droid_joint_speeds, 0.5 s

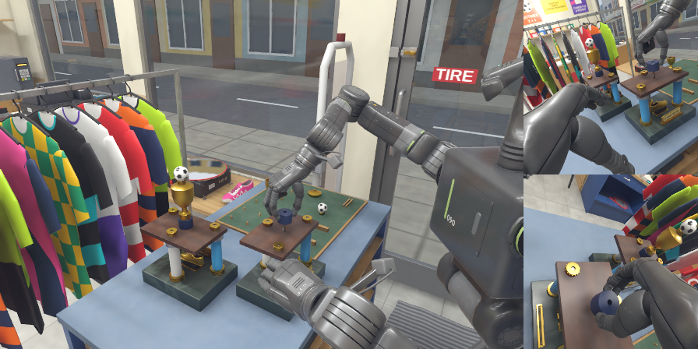R joints 120 40 -107 112 79 -64 62, 478 -108 1143, 1 -1 -100, 97 26 0, 31, tips 17 22 124, 23 68 125, 7 68 125, -10 43 56, -22 42 51. L joints 53 51 -32 97 110 -67 -12, 475 174 1138, -10 -56 -82, -64 67 -38, 96, tips 15 12 123, 21 -106 124, 4 -106 125, -13 -107 122, -28 -104 102. Torso joints 355. Base. Camera 563 691 1606, -3 -91 -40, -100 3 0

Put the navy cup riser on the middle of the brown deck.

[-0.11, 0.01, -0.05, 0.05, -0.17, 0.06, 0.10, 0.83, -0.003, 0.002, 0.000, 0.000, 0.000, 0.000, 0.000, 0.000, 0.000, 0.000, 0.000, 0.000, 0.000, 0.000, 0.000, 0.00, 0.00, 0.00, 0.00, 0.00, 0.00, 0.00, 0.00, 0.000, 0.000, 0.000, 0.000, 0.000, 0.000, 0.000, 0.000, 0.000, 0.000, 0.000, 0.000, 0.000, 0.000, 0.000, 0.000, 0.000, 0.000, 0.000]
